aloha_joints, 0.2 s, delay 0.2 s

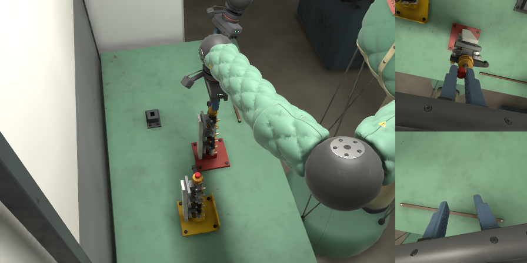R joints 79 78 -111 133 44 -51 -128, 563 -354 940, 40 14 -91, 33 -94 0, 42. L joints 98 29 -111 114 90 -72 -97, 658 5 1061, 0 1 -100, 0 -100 -1, 14. Torso joints 821. Base. Camera 857 728 1981, -12 -56 -82, -98 20 0
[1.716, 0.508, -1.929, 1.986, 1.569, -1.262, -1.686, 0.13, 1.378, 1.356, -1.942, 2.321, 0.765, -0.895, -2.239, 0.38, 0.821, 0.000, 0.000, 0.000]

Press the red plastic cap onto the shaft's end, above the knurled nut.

[1.710, 0.495, -1.924, 1.977, 1.566, -1.259, -1.681, 0.00, 1.379, 1.355, -1.942, 2.322, 0.764, -0.895, -2.238, 0.38, 0.821, 0.000, 0.000, -0.001]
